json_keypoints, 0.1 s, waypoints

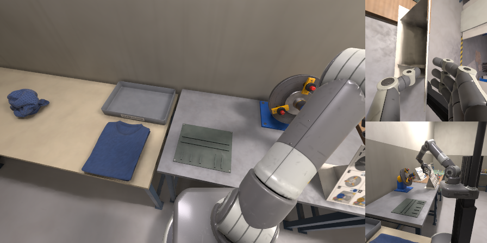R 294 -602 1111, -53 -27 -80, -85 18 50, 27, tips 0 -26 176, 30 24 178, 0 24 178, -30 24 178. Base. Head 0 54. Camera 13 156 1693, 59 0 -81, 0 -100 0
{"arm": {"points": [357.3, -569.1, 1207.0, 313.5, -606.0, 1099.0, 273.9, -597.7, 1122.3], "thumb": [0.0, -26.1, 176.0], "index": [30.3, 23.8, 178.0], "middle": [0.0, 24.0, 178.0], "ring": [-30.3, 23.8, 178.1]}, "base": [0.0, 0.0, 0.000], "head": [-0.001, 0.940]}

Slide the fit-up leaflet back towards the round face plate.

{"arm": {"points": [357.9, -568.7, 1207.5, 311.4, -604.9, 1100.9, 277.1, -597.4, 1121.1], "thumb": [0.0, -22.5, 176.0], "index": [30.3, 20.3, 178.0], "middle": [0.0, 20.4, 178.0], "ring": [-30.3, 20.3, 178.1]}, "base": [0.2, 0.0, 0.000]}
